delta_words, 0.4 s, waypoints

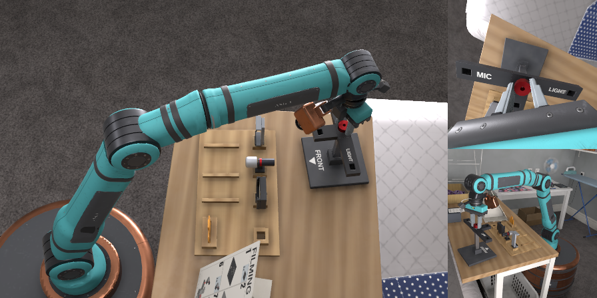R 292 1288 836, 1 100 0, 54 -1 -84, 31. Camera 1482, -2 86 51, 100 2 0

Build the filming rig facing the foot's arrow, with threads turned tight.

R left 2 down 1 near 1 ccw 22 open 13
